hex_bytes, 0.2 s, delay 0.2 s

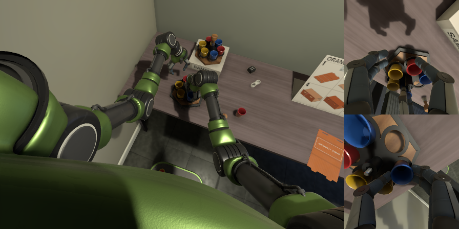R 107 813 467, -1 100 -4, 54 -3 -84, 37, tips 0 -27 145, 12 27 147, -12 25 146. L 36 785 620, -2 100 0, 97 2 25, 56, tips 0 37 146, 12 -36 147, -12 -36 146. Base. Camera 1717, 0 92 39, 100 0 0

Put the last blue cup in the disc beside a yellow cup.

800800800800800800D398008008008008008008008008008008008008008008008CF800800800800800800800800800800800800
